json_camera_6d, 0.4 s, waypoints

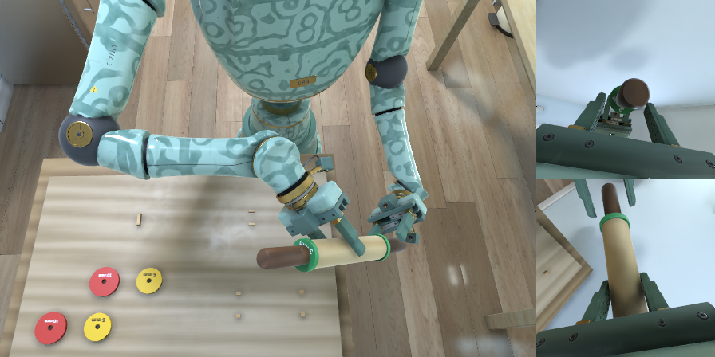R 133 126 675, 62 77 18, 65 -37 -66, 45. L 232 120 774, -48 43 -76, 66 -39 -64, 60. Base. Camera 914, 0 -40 -91
{"right": {"position": [0.133, 0.126, 0.675], "rotation": [0.440, -0.521, 0.732, 0.653, -0.374, -0.659], "gripper": 0.045}, "left": {"position": [0.232, 0.120, 0.774], "rotation": [0.573, 0.814, 0.093, 0.661, -0.392, -0.639], "gripper": 0.060}, "base": [0.000, 0.000, 0.000]}

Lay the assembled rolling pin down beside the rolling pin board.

{"right": {"position": [0.120, 0.145, 0.683], "rotation": [0.579, -0.621, 0.528, 0.584, -0.137, -0.800], "gripper": 0.034}, "left": {"position": [0.245, 0.085, 0.811], "rotation": [0.572, 0.815, 0.092, 0.662, -0.392, -0.639], "gripper": 0.060}, "base": [0.000, 0.000, 0.000]}
